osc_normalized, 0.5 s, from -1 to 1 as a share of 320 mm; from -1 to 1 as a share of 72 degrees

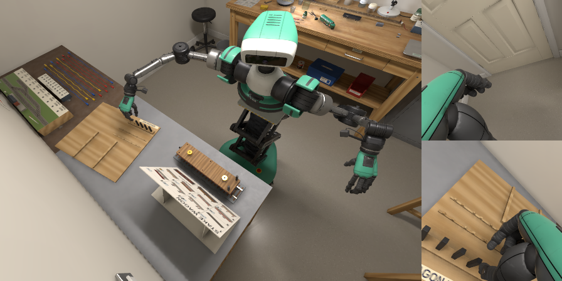R 573 -532 942, 0 0 -100, 98 21 0, 11, tips 15 28 124, 15 65 125, 6 44 74, -10 41 66, -21 39 59. L 240 539 1029, 0 0 -100, -90 -43 0, 96, tips 15 12 123, 21 -106 124, 4 -106 125, -13 -107 122, -28 -104 102. Base. Camera 824 348 1826, -39 -39 -84, -65 76 -5

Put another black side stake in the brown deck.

[0.002, -0.010, -0.020, 0.000, 0.000, 0.000, 0.77, 0.000, 0.000, 0.000, 0.000, 0.000, 0.000, 0.000, 0.000, 0.000, 0.000, 0.000, 0.000, 0.000, 0.000, 0.000, 0.000, 0.000, 0.000, 0.000, 0.000, 0.000, -1.00, 0.000, 0.000, 0.000, 0.000, 0.000, 0.000, 0.000, 0.000, 0.000, 0.000, 0.000, 0.000, 0.000, 0.000, 0.000, 0.000, 0.000, 0.000]
